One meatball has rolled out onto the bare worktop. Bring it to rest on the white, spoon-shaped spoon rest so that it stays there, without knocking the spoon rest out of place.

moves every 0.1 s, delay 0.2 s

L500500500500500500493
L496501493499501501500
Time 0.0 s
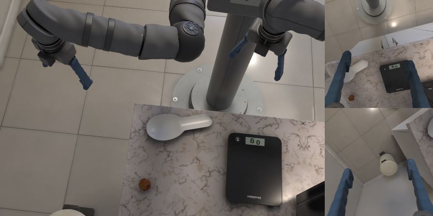C568 R435743379500600500586500449124e515702380 L568742385500600500586500449124e648687364

L488504482497502503486
L479507468494502504500
L470510455493503505480
L464511446492503506500
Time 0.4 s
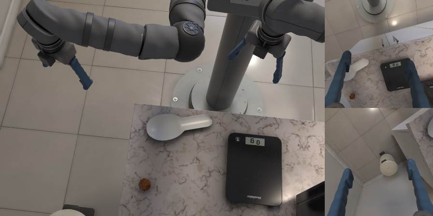C568 R435743380500600500586500449124e515702380 L566743382498600499585501448119e648687364

L461512442491504507493
L461512440490504507500
L461512440490504508493
L460512440489504508500e480517494
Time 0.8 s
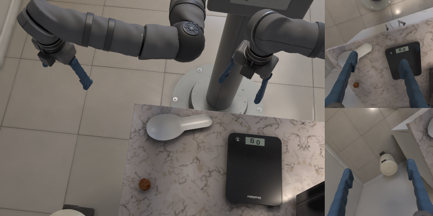C568 R435743379500600500586500449124e516702380 L555746366492599491583502445097e644688363

L458513441489504508493
L455514443489505508500
L452515446489505509493
L449516449489505509500
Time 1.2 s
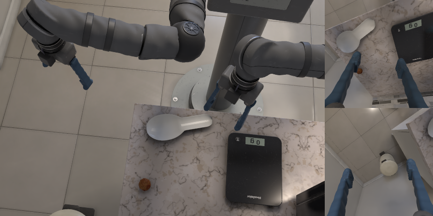C568 R435743379500600500586500449124e516702380 L542750347484597481581502441083e637693362

L446517453488504509500
L443517458488504509500
L440518462489504508500
L438518464489504508500e454530505
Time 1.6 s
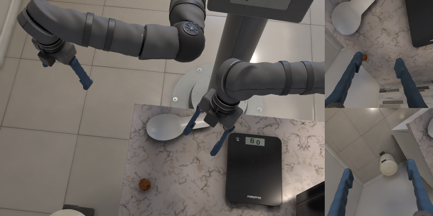C568 R435743379500600500586500449124e516702380 L526755331474592472577502437077e627699361

L437519466490504508500
L438522467490504508500
L439525469490504508500
L446532473491504507500
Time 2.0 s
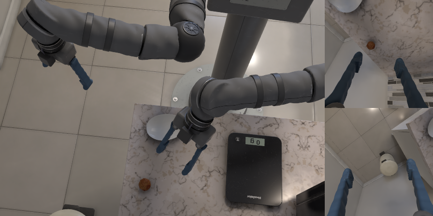C568 R435743379500600500586500449124e516702380 L506761320466587464574501433077e612707362

L456537478492503506500
L470538484493502505500
L482535491
L491526496
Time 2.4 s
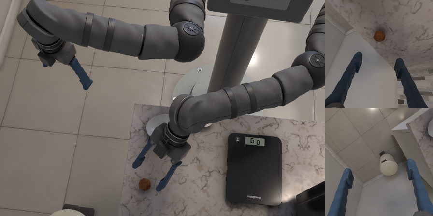C568 R435743380500600500586500449124e516702380 L490771311459581459571500430077e596718368

hold
hold
hold
L500501500
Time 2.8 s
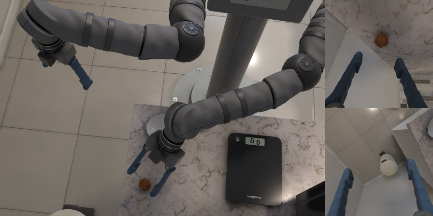C568 R435743379500600500586500449124e516702380 L487779310457579456571500430077e592724370

hold
L500503500500500500495
L500511500
L501521500500500500491
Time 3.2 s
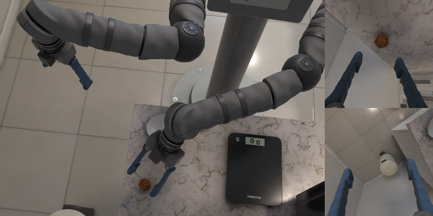C568 R435743379500600500586500449124e515702380 L487779310457579456571500430077e592725370

L501529500
L501532500500500500491
L501529500
L500523500
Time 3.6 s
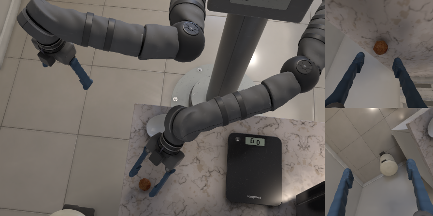C568 R435743380500600500586500449124e515702380 L487786310457579456571500430065e592727370

L500515500
hold
hold
L500501500500500500466
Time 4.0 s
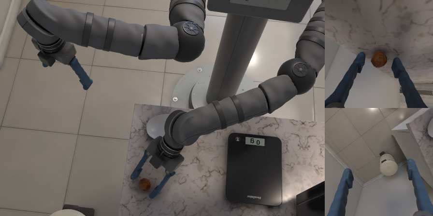C568 R435743379500600500586500449124e515702380 L487793310457579456571500430064e592732371

L500500500
hold
hold
hold
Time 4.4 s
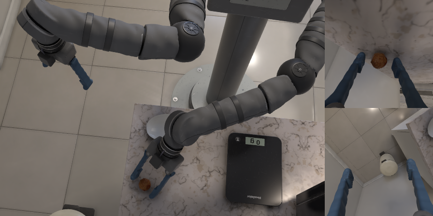C568 R435743379500600500586500449124e515702380 L487793310457579456571500430060e592732371

hold
hold
hold
L500487502500502500500
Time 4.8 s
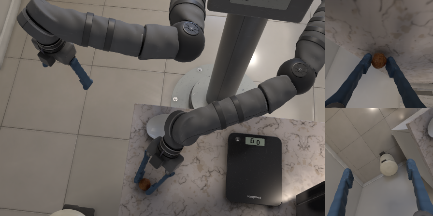C568 R435743379500600500586500449124e515702380 L487793310457579456571500430034e592732371

L501474505500503500500
L505462518500507500500e524481485
L509459533500511500500
L514467548501515500500
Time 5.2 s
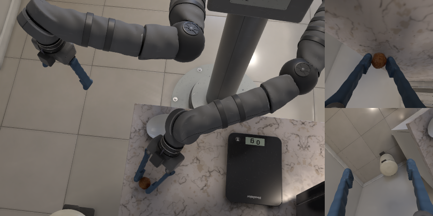C568 R435743379500600500586500449124e515702380 L487789310456579457570500428034e593731370

L518476559501517500500
L520487566501518500500
L521494569501519500500e541495486
L521498570501520499500e537499489
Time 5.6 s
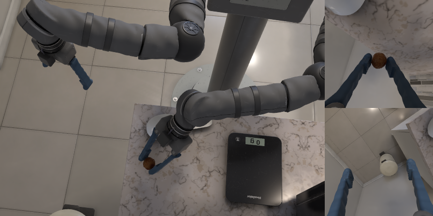C568 R435743379500600500586500449124e515702380 L491778325450578464558500419034e605724364

L520500570501520499500
L519502566501519499500
L517505560501518500500e522491495
L513509546501515500500e516492497
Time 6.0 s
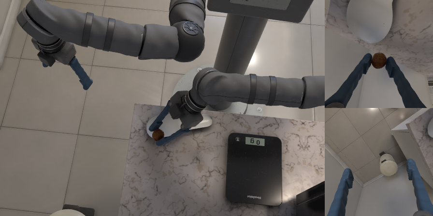C568 R435743379500600500586500449124e515702380 L498777347443578475540499408034e617723360

L509512532501512500500e511497498
L505511519501508499500
L503507509
hold
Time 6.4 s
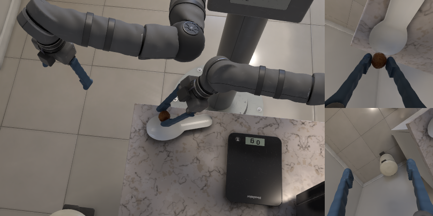C568 R435743380500600500586500449124e515702380 L502780361440578484525500403034e623721358

hold
hold
hold
L500509500
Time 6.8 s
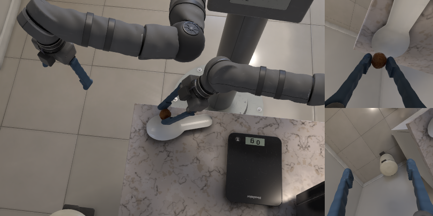C568 R435743379500600500586500449124e515702380 L503781362440579486523500403034e624721358

L501517500
L501523500e500509500
L501523500e499503500
L500519499e498501500
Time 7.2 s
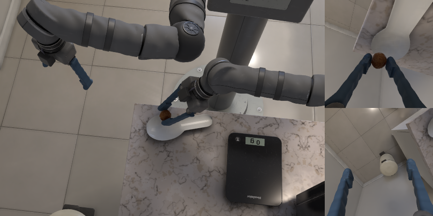C568 R435743380500600500586500449124e515702380 L503784363440579486523500403034e624723358

L500515500e498502500
L500510500e499502500
hold
hold
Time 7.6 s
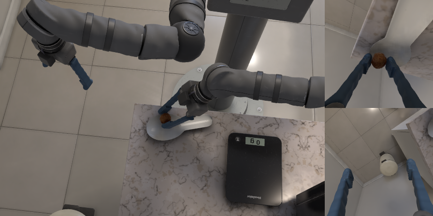C568 R435743379500600500586500449124e515702380 L503790362440579486523500403034e623724358

hold
hold
L500500500500500500511
hold
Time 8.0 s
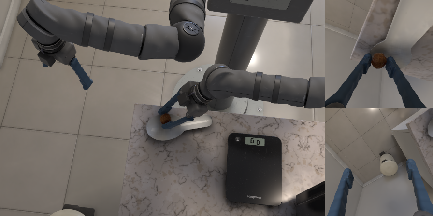C568 R435743379500600500586500449124e515702380 L503791362440579486523500403034e623724358

hold
hold
hold
hold
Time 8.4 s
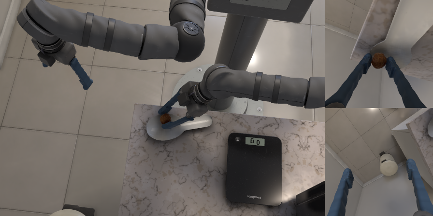C568 R435743379500600500586500449124e515702380 L503791362440579486523500403036e623724358

L500498500
L500491500
L501481500500500500519
L505467503
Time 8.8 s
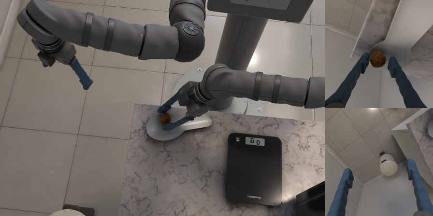C568 R435743379500600500586500449124e515702380 L503791362440579486523500403045e623724358

L511455507500500500527
L520447513
L529445518500500500532
L536446523
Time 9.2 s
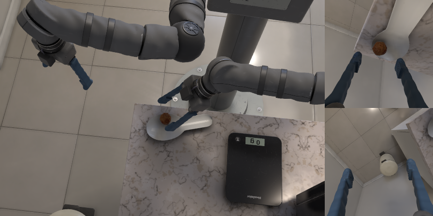C568 R435743380500600500586500449124e515702380 L505781364440579486523500403087e625718358

L539451526500500500521
L536460524e531474503
L529470520
L519482512
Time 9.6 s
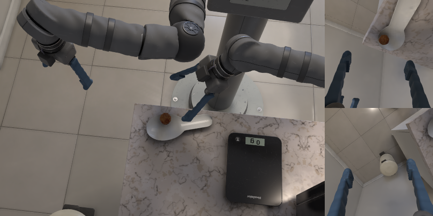C568 R435743379500600500586500449124e515702380 L516764370440578485523500403124e634706358

hold
L504498503501501499500
hold
L500500500
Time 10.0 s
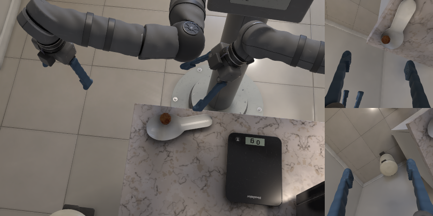C568 R435743380500600500586500449124e515702380 L522757374440578485523500403124e641701359

hold
hold
hold
hold
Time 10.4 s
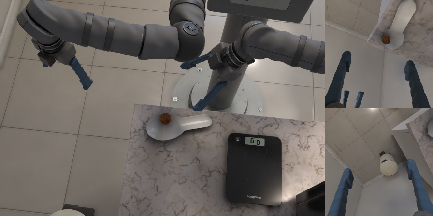C568 R435743379500600500586500449124e515702380 L522757375440579486522500403124e641701359

hold
hold
hold
hold
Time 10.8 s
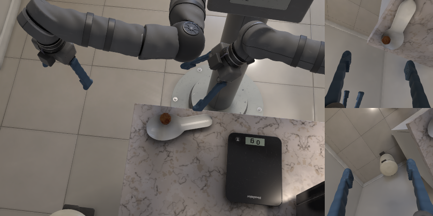C568 R435743379500600500586500449124e515702380 L522757375440579486522500403124e641701359

hold
hold
hold
hold
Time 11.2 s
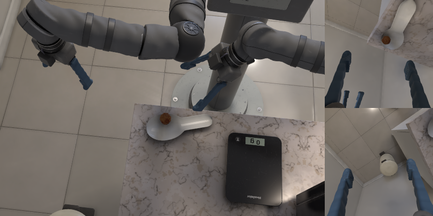C568 R435743379500600500586500449124e515702380 L522757375440579486522500403124e641701359

hold
hold
hold
hold
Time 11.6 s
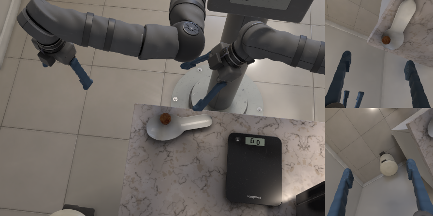C568 R435743379500600500586500449124e515702380 L522757375440579486522500403124e641701359

done
